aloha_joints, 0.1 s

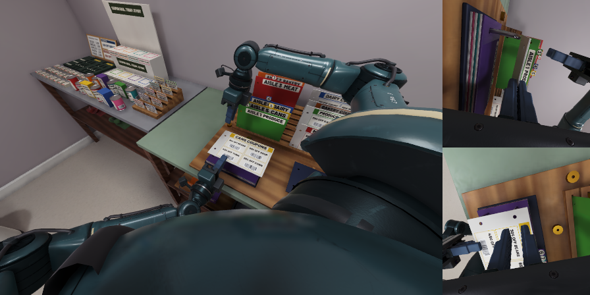R joints 78 72 -74 107 93 -86 11, 439 -331 168, 8 17 -98, 41 -90 -12, 16. L joints 57 3 -112 93 122 42 -151, 349 -238 84, 43 -90 0, 0 0 100, 2. Torso joints 390. Base. Head -35 49. Camera 93 -45 515, 54 -38 -75, -58 -81 0
[0.996, 0.054, -1.962, 1.625, 2.123, 0.734, -2.641, 0.01, 1.354, 1.252, -1.289, 1.862, 1.620, -1.504, 0.184, 0.14, 0.390, 0.000, 0.000, 0.000, -0.619, 0.852]

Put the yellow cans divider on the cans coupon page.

[0.997, 0.067, -1.959, 1.604, 2.087, 0.715, -2.599, 0.00, 1.366, 1.386, -1.243, 1.881, 1.649, -1.508, 0.069, 0.14, 0.390, 0.000, 0.000, 0.000, -0.618, 0.851]
